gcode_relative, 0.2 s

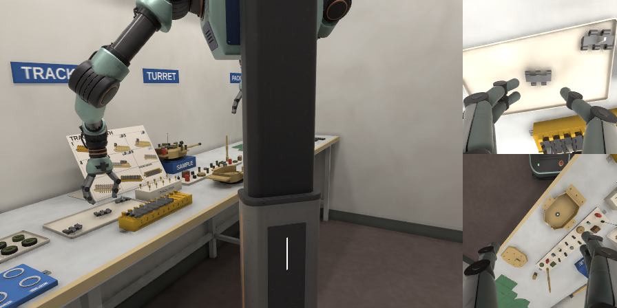R 608 -126 338, 0 0 -100, 0 100 0, 126, tips 0 -75 146, 12 74 147, -12 74 147. L 298 511 71, 0 -1 -100, 50 -87 0, 64, tips 0 41 145, 12 -40 147, -12 -39 146. Base. Camera -902 309 441, 96 -22 -20, -23 -97 -3

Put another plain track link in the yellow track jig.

T2 G91 G1 X0.3 Y2.5 Z-9.4 A-0.1 B-0.1 C3.3 S64.0
